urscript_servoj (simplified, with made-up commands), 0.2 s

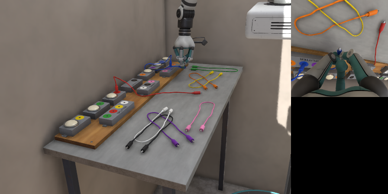R joints 29 50 107 16 28 -100, 486 -201 81, 0 16 -99, 56 82 13, 21, tips 0 21 114, -5 5 131, 9 8 143, 15 -17 85, -10 -6 143. Torso joints 884. Base. Camera 78 1074 473, 41 -83 -38, -91 -42 -5
servoj([0.5146, 0.8739, 1.8690, 0.2875, 0.4965, -1.7494])
rq_move(221)
set_thumb([0.000, 0.021, 0.114])
set_index([-0.005, 0.005, 0.131])
set_middle([0.009, 0.008, 0.143])
set_ring([0.015, -0.017, 0.085])
set_little([-0.010, -0.006, 0.143])
set_torso([0.884])
set_base([0.000, 0.000, 0.0000])

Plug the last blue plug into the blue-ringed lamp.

servoj([0.4775, 0.8638, 1.8870, 0.2962, 0.5365, -1.4233])
rq_move(227)
set_thumb([0.000, 0.025, 0.109])
set_index([-0.013, 0.004, 0.122])
set_middle([-0.003, -0.002, 0.133])
set_ring([0.012, -0.017, 0.093])
set_little([0.003, 0.001, 0.134])
